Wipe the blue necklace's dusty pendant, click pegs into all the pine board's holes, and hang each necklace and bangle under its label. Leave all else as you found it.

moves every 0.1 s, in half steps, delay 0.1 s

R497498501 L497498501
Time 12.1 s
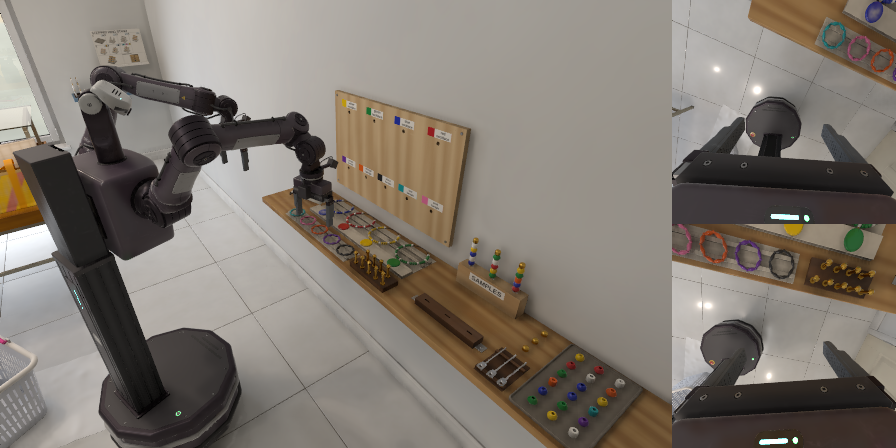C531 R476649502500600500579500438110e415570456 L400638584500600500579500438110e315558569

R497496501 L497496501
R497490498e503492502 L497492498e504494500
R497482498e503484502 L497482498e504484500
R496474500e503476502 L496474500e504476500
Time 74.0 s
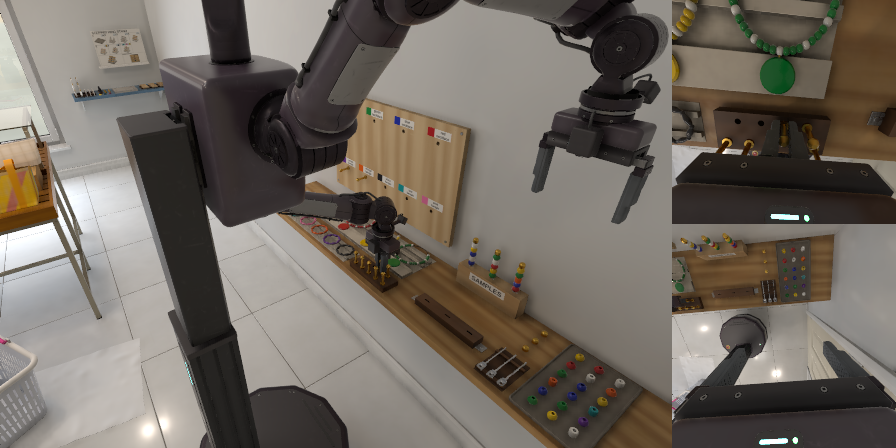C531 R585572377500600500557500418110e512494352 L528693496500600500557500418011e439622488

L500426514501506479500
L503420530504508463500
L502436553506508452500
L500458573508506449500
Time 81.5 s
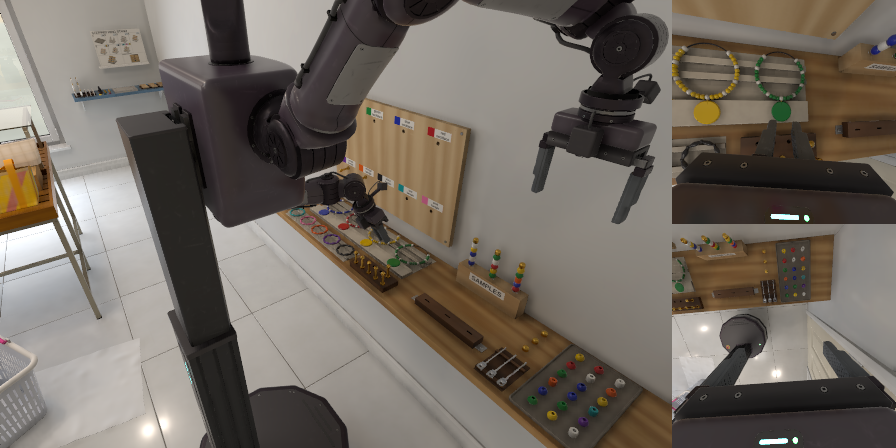C531 R585572377500600500557500418110e512494352 L532674507542591502547481414021e421625485

L500510443500492545500
L499510452504490540500
L498516461499494528500
L499524471494498517500
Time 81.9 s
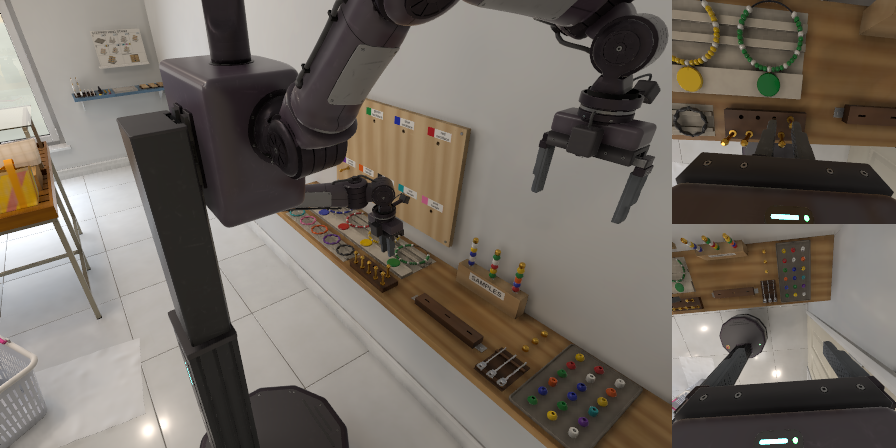C531 R584572377500600500557500418110e512494352 L533677494509600504556498417021e437623489

L499524483494500510500
L497520493
L497510498498500499500
L497502501
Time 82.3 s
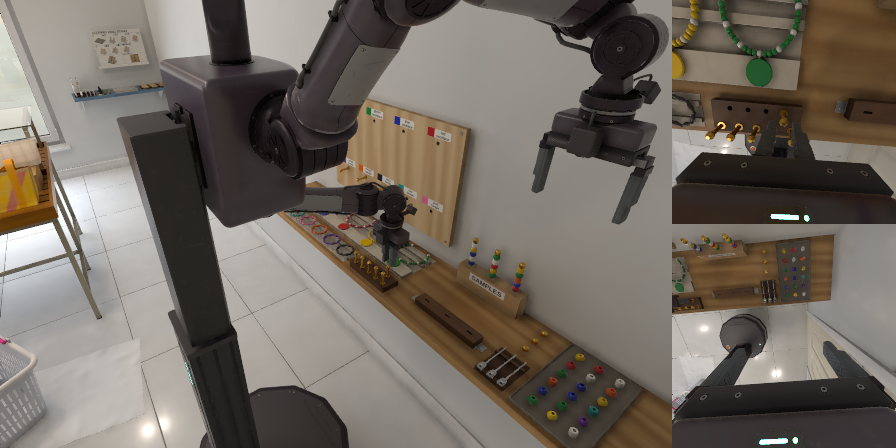C531 R585572377500600500557500418110e512494352 L533682489499600501557501418021e442621487

hold
hold
L497522501
L497546501
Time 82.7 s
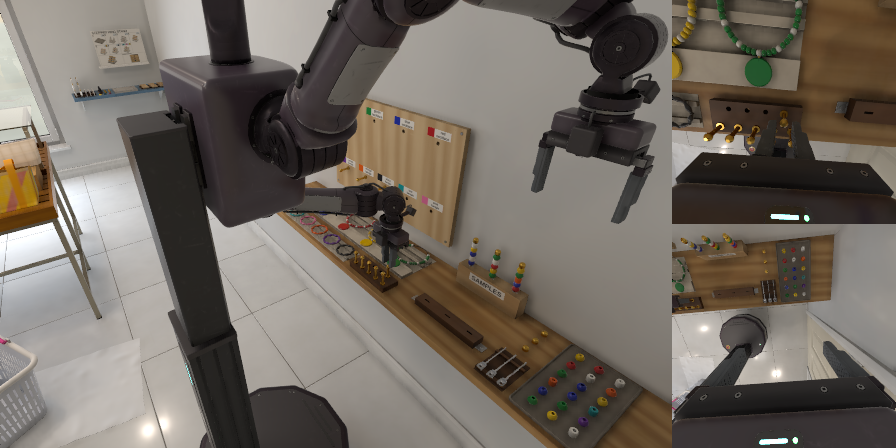C531 R584572377500600500557500418110e512494352 L533682489500600500557500418021e442621486

L497552501
L497544501
L497526501
hold
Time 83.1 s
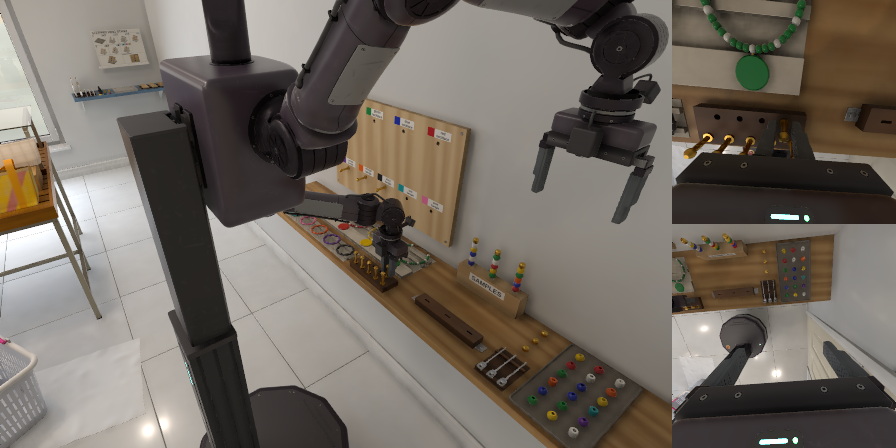C531 R585572377500600500557500418110e512494352 L533693489500600500557500418021e443621487

hold
L496498500500500500479
hold
hold
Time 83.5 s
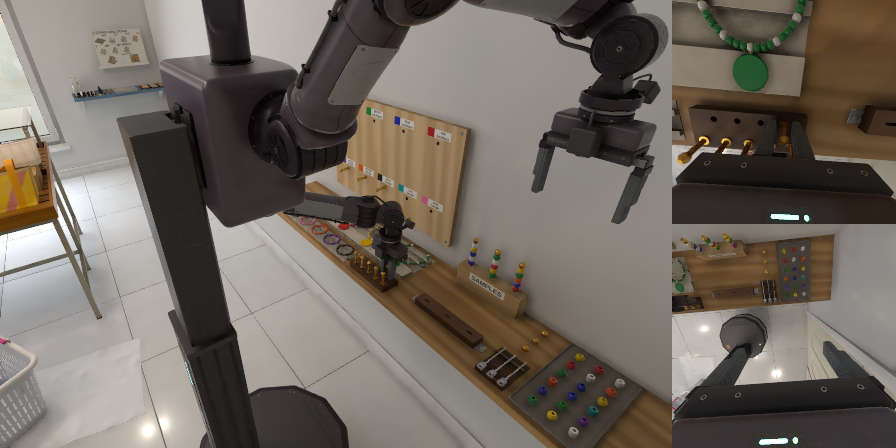C531 R584572377500600500557500418110e512494352 L533694489500600500557500418021e444621487

hold
hold
hold
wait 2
L497472501
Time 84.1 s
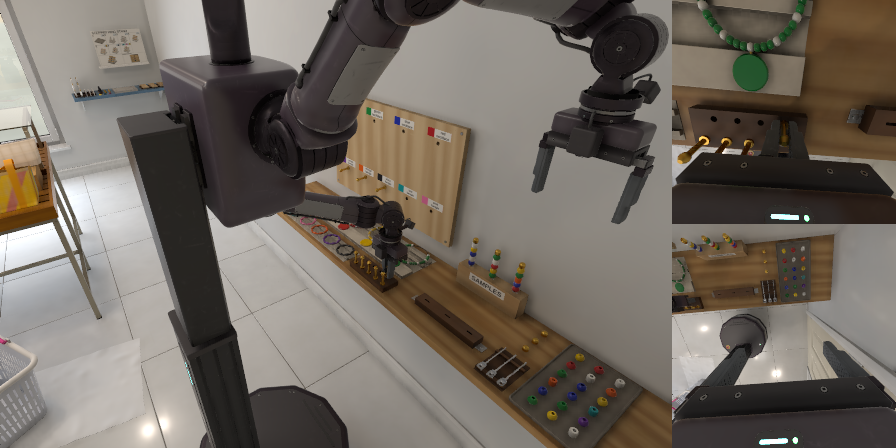C531 R584572377500600500557500418110e512494352 L533694489500600500557500418012e444621487

L501444503501502494500
L507426511501506475500
L511420521501510456500
L512436538503508446500
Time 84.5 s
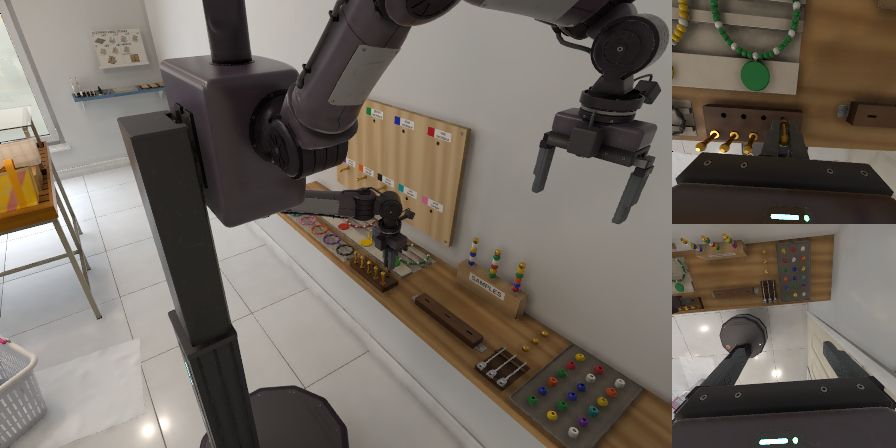C531 R585572377500600500557500418110e512494352 L534684490508600501555496417011e438622487

L515456552505506442500
L516470562508504441500
L514476565511500444500
L511478566514496447500
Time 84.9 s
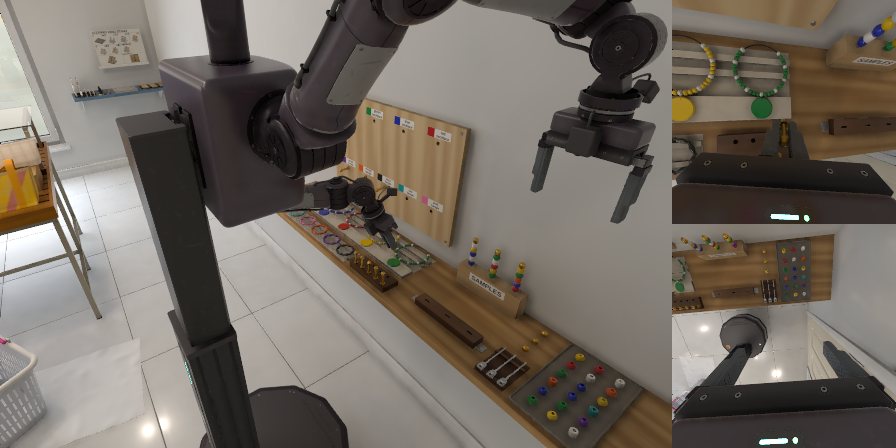C531 R584572377500600500557500418110e512494352 L537673501549587503545478413011e421625487

L509476565517494449500
L507474568522490453500
L505472569526486455500
L501472567531482458500
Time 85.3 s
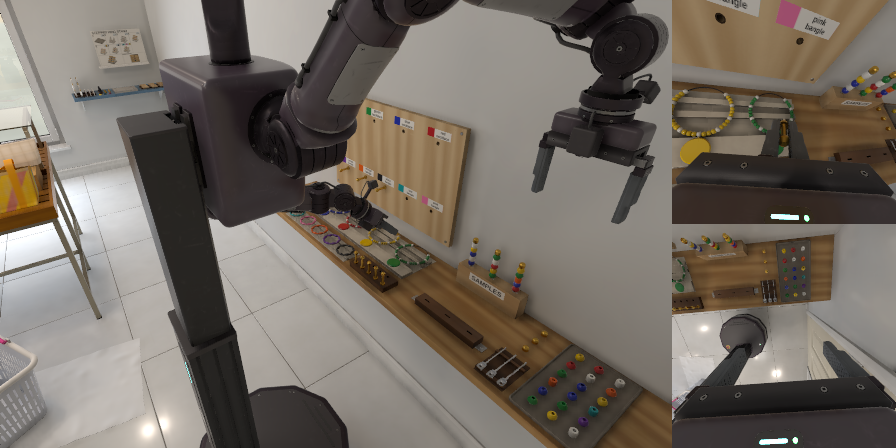C531 R584572377500600500557500418110e512494352 L540668515577562516539473412011e409624490

L498472564536480461500
L498474560538478465500
L496474556540478470500
L497474550541478476500
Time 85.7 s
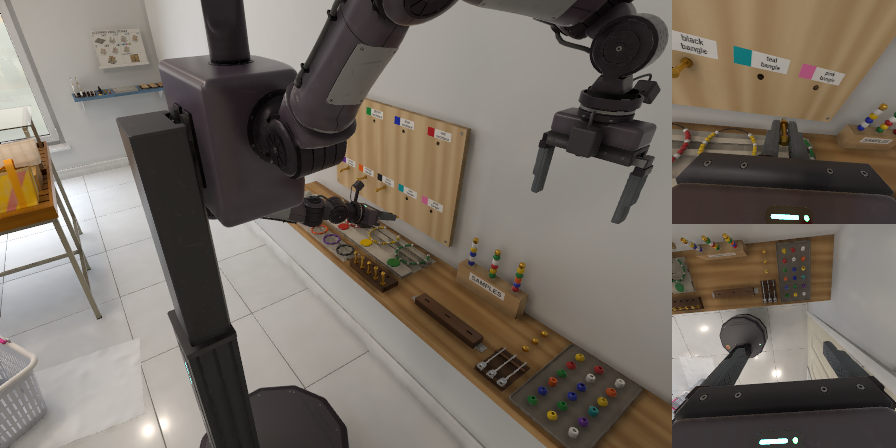C531 R584572377500600500557500418110e512494352 L540662530587530540545484412011e407624489

L500478545539478482500
L511484540527486486500
L519490533514496490500
L519494526504500493500
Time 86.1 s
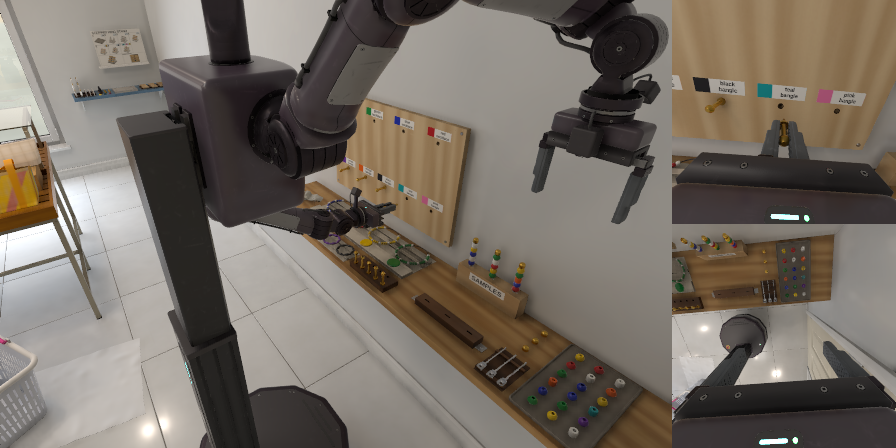C531 R585572377500600500557500418110e512494352 L542658540582504556556500417011e415625487

L514496516
L506496506
L499498502
hold
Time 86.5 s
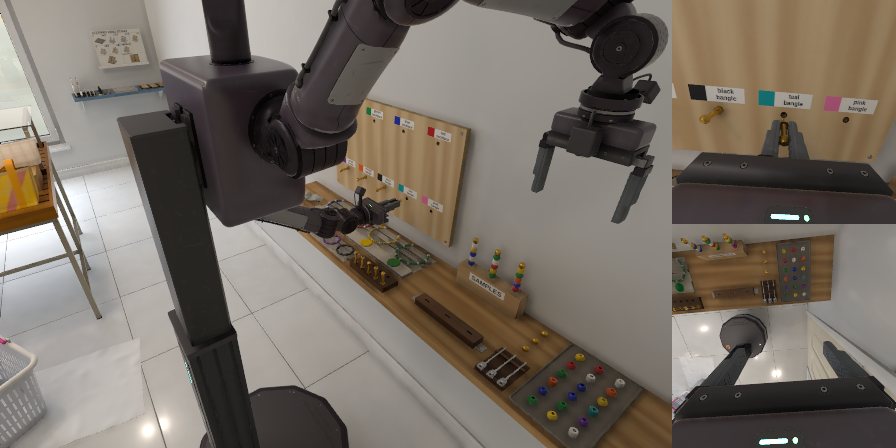C531 R585572377500600500557500418110e512494352 L545657544583500556556500417011e420625489

hold
L507498507
L518500513
L519500514
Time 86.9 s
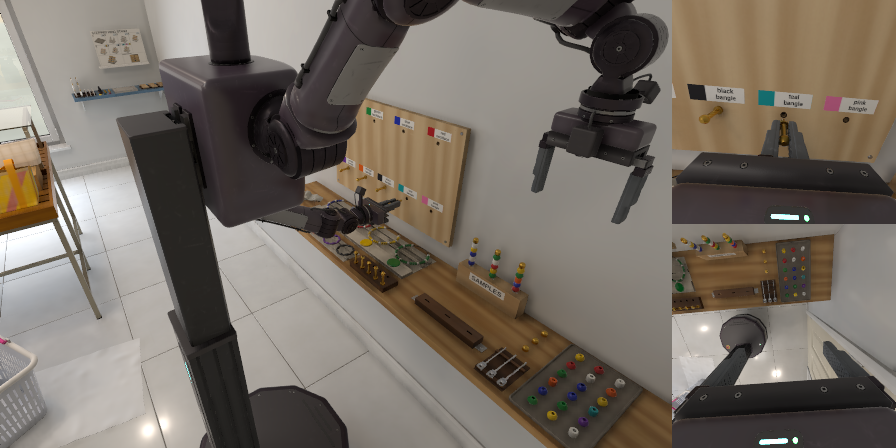C531 R584572377500600500557500418110e512494352 L546657544583500556556500417011e421625490

L514498511
L509496508
L504498505
L504500505
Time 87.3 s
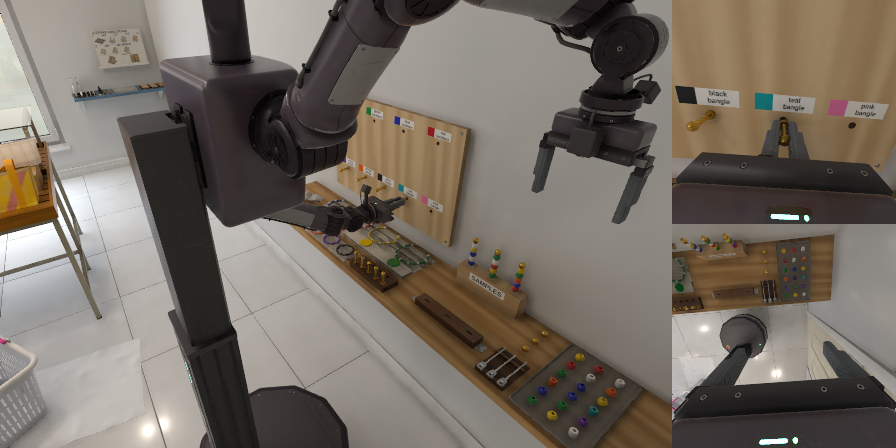C531 R585572377500600500557500418110e512494352 L550657547583500556556500417011e425624491

L504498505
hold
hold
hold
